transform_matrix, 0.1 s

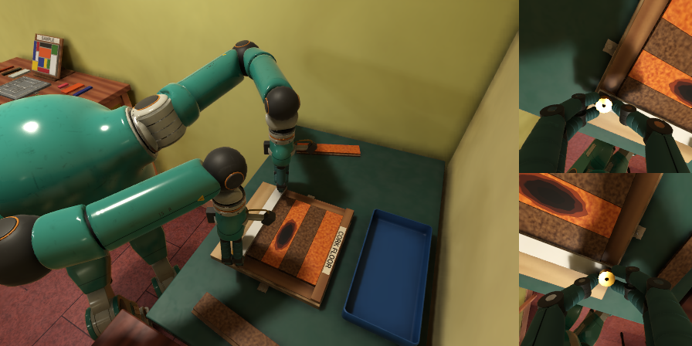R 357 280 38, -1 -2 -100, 85 -53 1, 15, tips 0 -17 145, 12 16 146, -12 14 146. L 236 473 40, -1 0 -100, 83 -56 0, 16, tips 0 17 146, 12 -16 146, -12 -16 146. Base. Camera 700 172 585, -66 34 -68, 49 87 -5
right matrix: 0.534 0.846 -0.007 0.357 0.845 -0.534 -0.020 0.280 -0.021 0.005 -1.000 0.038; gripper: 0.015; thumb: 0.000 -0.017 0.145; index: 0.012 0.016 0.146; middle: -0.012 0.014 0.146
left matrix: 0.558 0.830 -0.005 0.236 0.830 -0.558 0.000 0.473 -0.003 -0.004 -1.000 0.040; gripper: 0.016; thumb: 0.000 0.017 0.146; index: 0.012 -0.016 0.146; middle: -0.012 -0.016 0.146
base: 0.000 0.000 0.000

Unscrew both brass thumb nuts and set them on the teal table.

right matrix: 0.074 0.997 -0.008 0.356 0.997 -0.074 -0.019 0.280 -0.020 -0.007 -1.000 0.039; gripper: 0.000; thumb: 0.000 -0.014 0.144; index: 0.012 0.013 0.145; middle: -0.012 0.012 0.145
left matrix: 0.557 0.830 -0.005 0.236 0.830 -0.557 0.000 0.473 -0.003 -0.004 -1.000 0.041; gripper: 0.000; thumb: 0.000 0.013 0.145; index: 0.012 -0.012 0.145; middle: -0.012 -0.013 0.145
